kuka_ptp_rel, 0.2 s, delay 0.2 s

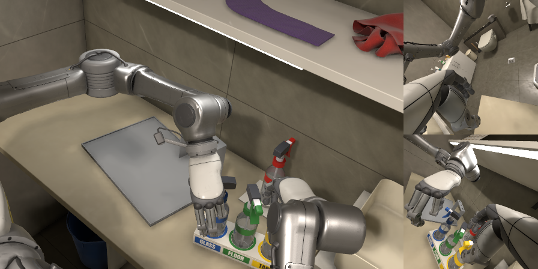R joints 31 70 1 120 102 -72 -11, 571 -312 312, 15 25 -96, 51 81 29, 49, tips 13 18 134, 25 83 135, 7 83 135, -11 44 71. L joints 89 21 -65 83 -73 63 127, 481 -208 262, 20 -12 -97, 55 83 1, 49, tips 13 -18 134, 26 -83 135, 7 -83 136, -11 -43 71. Torso joints 714. Base. Camera 29 -606 976, 55 55 -63, 76 -65 10

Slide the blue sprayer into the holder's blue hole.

R: PTP_REL {A1 -0.07, A2 0.03, A3 0.08, A4 0.02, A5 0.04, A6 0.00, A7 -0.03}
R: GRIP(49.3)
L: PTP_REL {A1 0.06, A2 -0.08, A3 -0.04, A4 0.08, A5 -0.07, A6 -0.07, A7 0.18}
L: GRIP(49.6)
